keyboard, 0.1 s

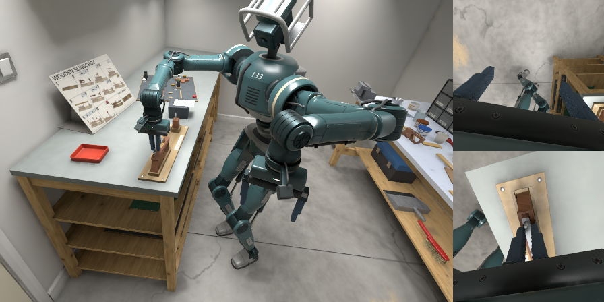R -223 577 784, 1 100 -1, -100 1 9, 11. L 143 422 377, 1 100 0, -94 1 34, 110. Base. Camera 690, 6 58 81, 99 -10 0

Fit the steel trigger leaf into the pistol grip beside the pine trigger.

R> d2 w1 x11
